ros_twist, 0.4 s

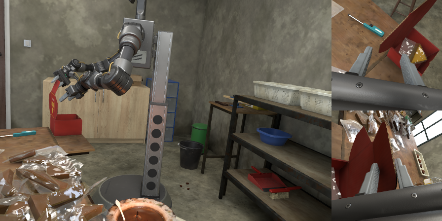R 533 63 303, 9 93 -36, 49 27 83, 31. L 412 235 249, 71 -34 -62, -43 -90 0, 55. Base. Camera -56 1688 522, -7 -98 -19, -99 5 10

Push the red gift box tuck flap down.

right_twist: {linear: {x: -0.023, y: -0.013, z: -0.013}, angular: {x: 0.27, y: -0.50, z: 0.00}}
right_gripper: {position: 0.028}
left_twist: {linear: {x: 0.000, y: 0.000, z: 0.000}, angular: {x: 0.00, y: 0.00, z: 0.00}}
left_gripper: {position: 0.055}
cmd_vel: {linear: {x: 0.000, y: 0.000}, angular: {z: 0.000}}
